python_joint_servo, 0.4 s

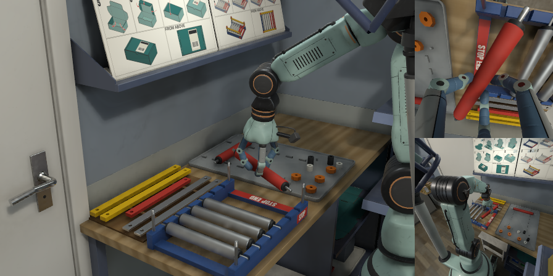R joints -2 -10 123 -5 51 -54, 338 -5 973, 9 -6 -99, 52 85 0, 31, tips 0 -29 147, 18 11 145, -17 11 144. Torso joints 166. Base. Camera -49 1118 1527, 40 -84 -37, -90 -43 -1
arm.servo_j([-0.033, -0.169, 2.141, -0.089, 0.891, -0.934])
arm.gripper.move(0.031)
arm.move_thumb(0.000, -0.029, 0.147)
arm.move_index(0.018, 0.011, 0.145)
arm.move_middle(-0.017, 0.011, 0.144)
torso.move(0.166)
base.move(0.000, 0.000, 0.000)

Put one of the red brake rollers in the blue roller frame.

arm.servo_j([-0.185, -0.042, 2.136, -0.065, 0.841, -1.115])
arm.gripper.move(0.016)
arm.move_thumb(0.000, -0.016, 0.143)
arm.move_index(0.018, 0.003, 0.143)
arm.move_middle(-0.017, 0.003, 0.143)
